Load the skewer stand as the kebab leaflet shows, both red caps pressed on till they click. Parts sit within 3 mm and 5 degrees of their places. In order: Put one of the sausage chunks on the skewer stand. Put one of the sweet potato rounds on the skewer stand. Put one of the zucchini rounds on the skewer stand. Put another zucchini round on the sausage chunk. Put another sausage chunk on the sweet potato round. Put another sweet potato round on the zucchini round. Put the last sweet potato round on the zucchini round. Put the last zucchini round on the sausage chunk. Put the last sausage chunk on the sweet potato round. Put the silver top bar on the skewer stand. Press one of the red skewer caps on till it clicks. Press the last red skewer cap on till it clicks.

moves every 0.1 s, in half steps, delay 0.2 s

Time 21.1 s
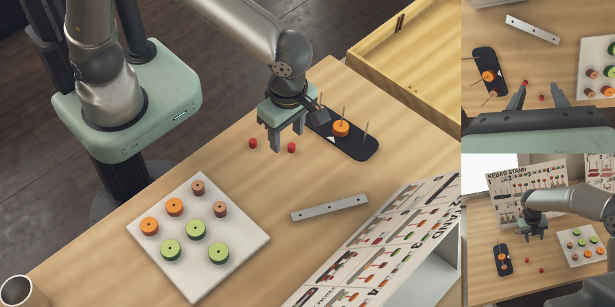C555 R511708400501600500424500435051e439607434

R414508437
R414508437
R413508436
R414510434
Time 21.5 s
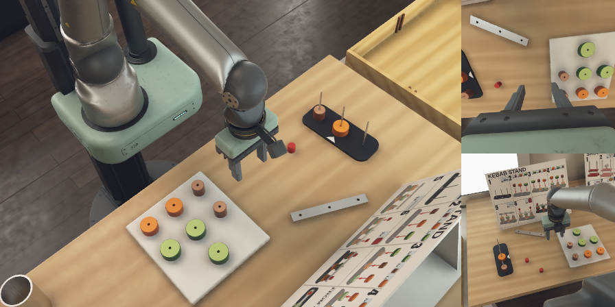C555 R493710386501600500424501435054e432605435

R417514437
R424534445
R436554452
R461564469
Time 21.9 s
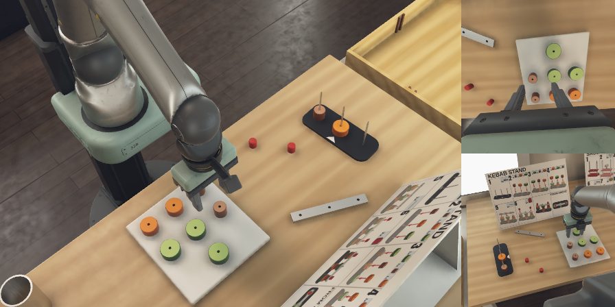C555 R475715372501600500424501435054e428606432

R482560488
R497536498e503510474
R500512500
hold
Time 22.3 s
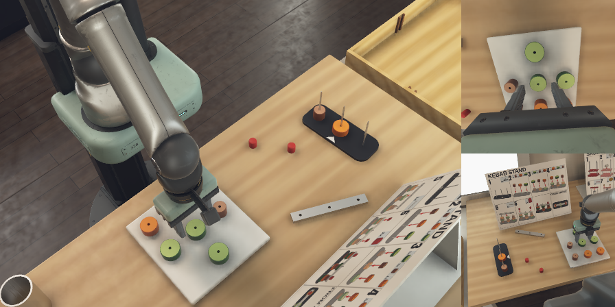C555 R469726368501600500424500435054e429609424

hold
R501514498
R503528500
R503524500
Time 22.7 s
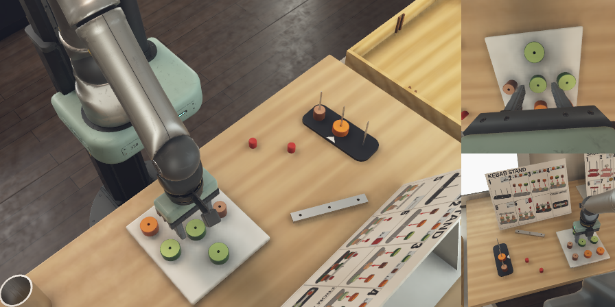C555 R469727368501600500424500436054e430609423

R500512500500500500480
R500506500
R500504500
hold
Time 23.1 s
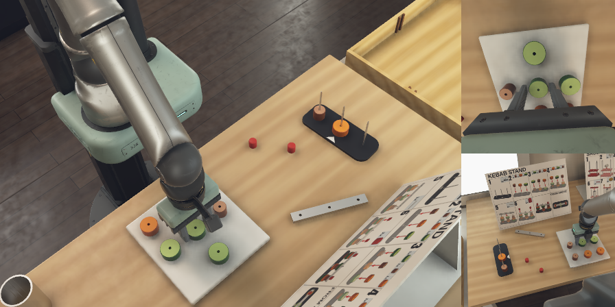C555 R469731368500600500423500436038e431610420

hold
R500502500500500500496
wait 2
R500476500500500500507
R506446502
R524428514
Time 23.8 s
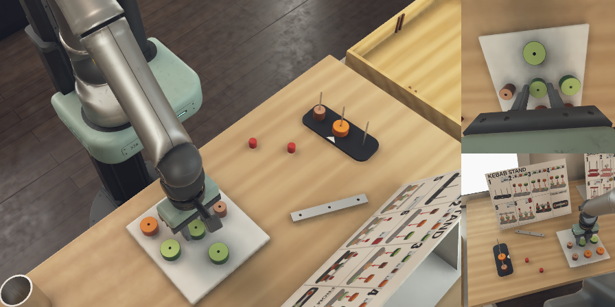C555 R470729368500600500423500436037e430609422

R546428526
R567444535
R580462543
R586470546
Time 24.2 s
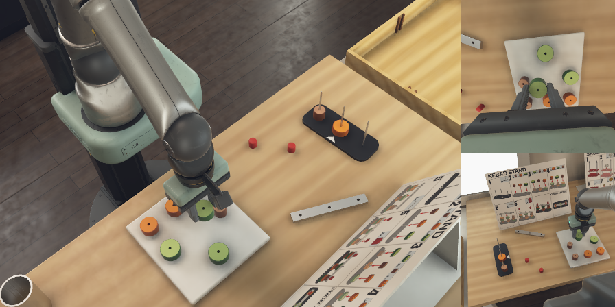C555 R479715373501600500423500436037e430606430

R586470546
R586472546
R588472547
R588472547
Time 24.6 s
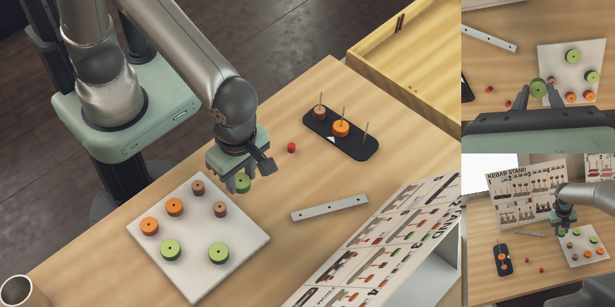C555 R498708383500600500424500436037e435607432

R586472546
R586474546500500500500
R588478547
R590482548
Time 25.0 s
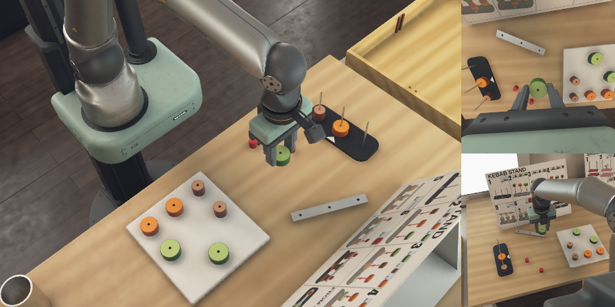C555 R517702394500600500423500436037e442609431

R590486548
R588490547
R590492548
R590494548e561536490
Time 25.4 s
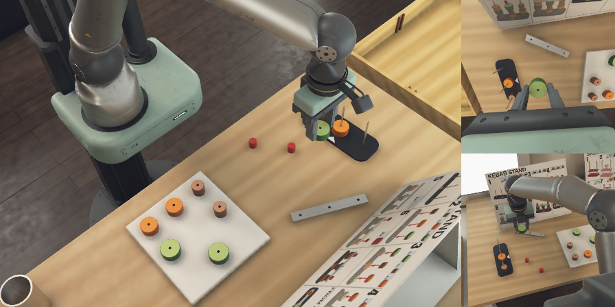C555 R537698404500600500423500436037e454614429

R588494547
R574496538
R558496530
R530498516
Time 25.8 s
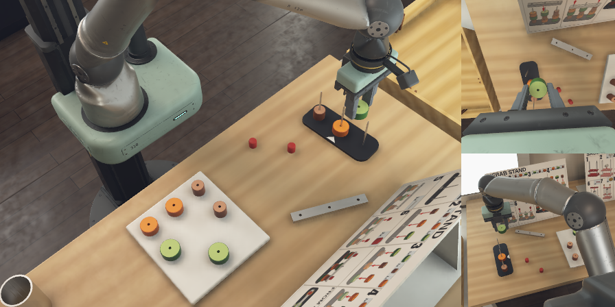C555 R555697415500600500423500436037e467622429

R509500505
hold
hold
R500524500
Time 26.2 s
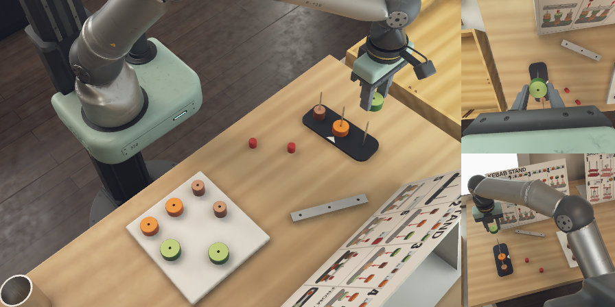C555 R559697416500600500423500436037e471624429

R500548500
R500560500
R500560500
R500548500
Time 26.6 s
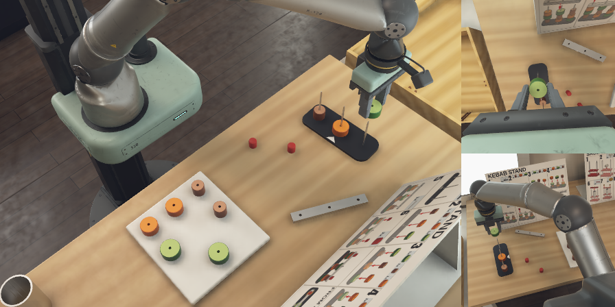C555 R559705416500600500423500436037e472625428

R500536500
R500544500
R500560500
R500568500
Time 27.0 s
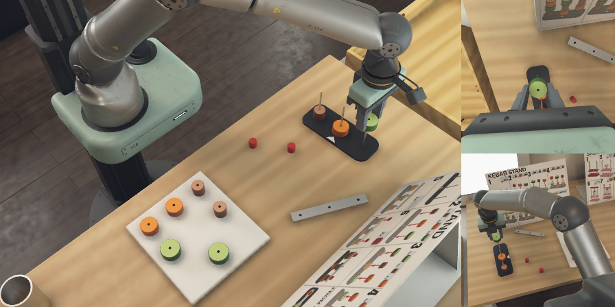C555 R559716416500600500423500436037e474628427

R500564500
R500554500
R500538500
R500520500
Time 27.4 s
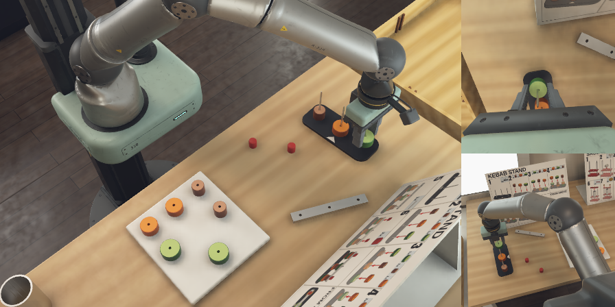C555 R559730416500600500423500436037e478632425

hold
hold
R500500500500500500515
hold
hold
